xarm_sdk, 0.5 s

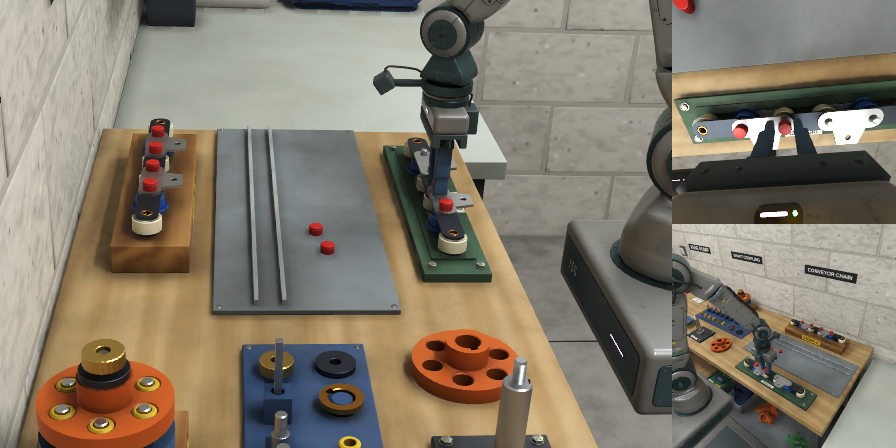R 351 -168 55, 0 0 -100, 0 -100 0, 27. Base. Camera 644 1259 698, -9 -89 -44, -100 8 5
arm.set_servo_cartesian([351.1, -168.5, 54.7, 179.7, 0.2, 0.3])
arm.set_gripper_position(206)
base.move(0.0, 0.0, 0.0)

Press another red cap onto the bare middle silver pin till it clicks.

arm.set_servo_cartesian([375.1, -152.8, 77.2, 179.8, 0.2, 0.2])
arm.set_gripper_position(268)
